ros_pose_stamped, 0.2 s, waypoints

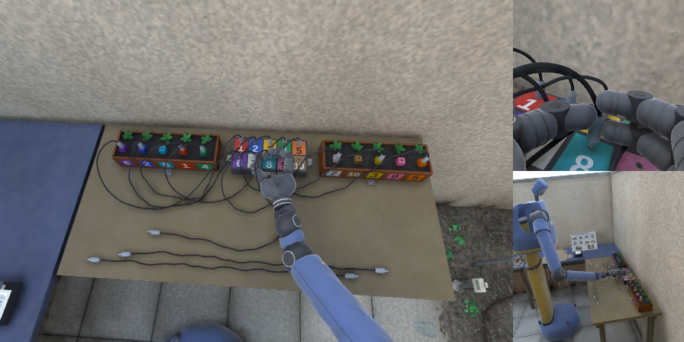R 865 -303 93, 97 21 -9, 22 -97 14, 1, tips 0 -13 159, 15 7 159, -15 13 161. Base. Camera 423 -278 927, 40 2 -91, 2 -100 -1
pose: {position: {x: 0.8650, y: -0.3025, z: 0.0934}, orientation: {x: -0.728, y: -0.129, z: -0.673, w: 0.024}}
gripper: {position: 0.0006}
thumb: {thumb_x: 0.0000, thumb_y: -0.0129, thumb_z: 0.1588}
index: {index_x: 0.0152, index_y: 0.0072, index_z: 0.1589}
middle: {middle_x: -0.0152, middle_y: 0.0133, middle_z: 0.1614}
base: {forward: 0.0000, left: 0.0000, turn_left: 0.000}

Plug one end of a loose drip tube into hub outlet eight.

pose: {position: {x: 0.8680, y: -0.3022, z: 0.0869}, orientation: {x: -0.729, y: -0.129, z: -0.672, w: 0.024}}
gripper: {position: 0.0000}
thumb: {thumb_x: 0.0000, thumb_y: -0.0055, thumb_z: 0.1545}
index: {index_x: 0.0152, index_y: 0.0042, index_z: 0.1572}
middle: {middle_x: -0.0152, middle_y: 0.0040, middle_z: 0.1567}
base: {forward: 0.0000, left: 0.0001, turn_left: 0.000}
